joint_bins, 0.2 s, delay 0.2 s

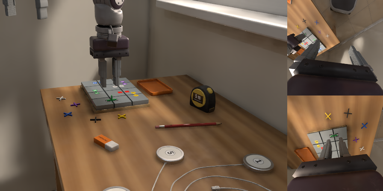R joints 11 65 18 79 0 18 -56, 476 -274 78, 0 0 -100, -71 71 0, 26. L joints -36 41 12 94 0 33 36, 409 -66 254, 0 0 -100, 0 100 0, 94. Torso joints 895. Camera -225 -669 360, 86 36 -37, 39 -92 3

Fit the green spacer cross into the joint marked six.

128 128 128 128 128 128 128 70 128 128 128 128 128 128 128 255 128
